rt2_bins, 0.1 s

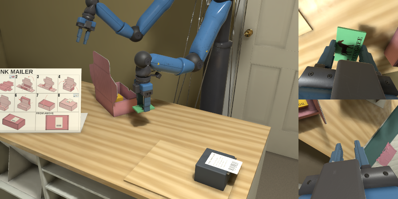R 667 -251 318, 41 15 -90, 91 -8 40, 30. L 566 278 122, 0 1 -100, -3 -100 -1, 57. Base. Camera 1146 1326 737, -45 -78 -44, -87 50 0

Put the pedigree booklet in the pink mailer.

0 128 128 128 128 128 128 173 128 107 128 128 128 131 126 128 128 128
